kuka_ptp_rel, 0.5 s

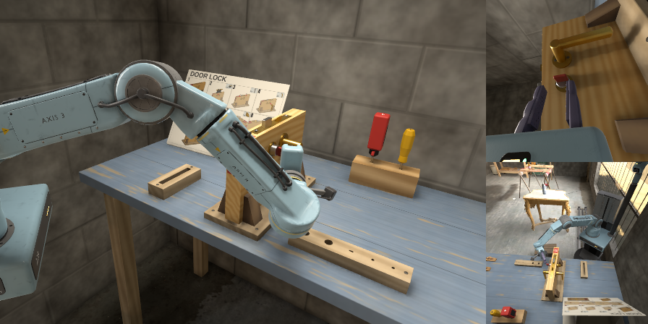R joints 17 66 -12 70 -40 -118 -4, 730 -79 156, 43 90 1, 0 1 -100, 33. Torso joints 488. Base. Camera 353 -684 486, 36 83 -42, 92 -38 5

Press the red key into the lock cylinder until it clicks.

PTP_REL {A1 2.16, A2 -1.89, A3 0.43, A4 2.41, A5 -0.88, A6 -2.09, A7 0.41}
GRIP(38.7)
